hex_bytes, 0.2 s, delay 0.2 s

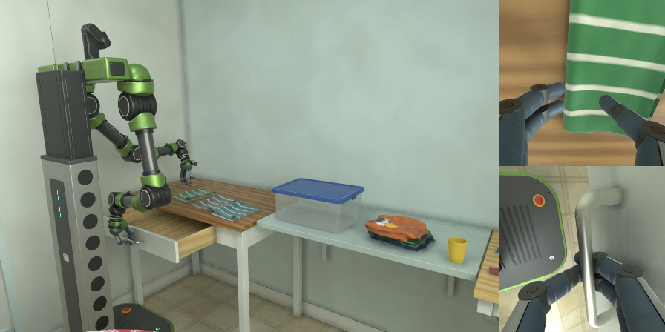R -619 720 1695, 27 90 34, 56 -43 71, 0, tips 0 3 140, 12 0 144, -12 1 144. L -401 549 2210, 0 100 0, 69 0 -72, 39, tips 0 29 146, 12 -27 147, -12 -28 147. Base. Camera 1400, 0 20 98, 100 2 0

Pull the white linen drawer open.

8068058038067FC800FFF800800800800800800800800800800800800800800800AFD800800800800800800800800800800800800
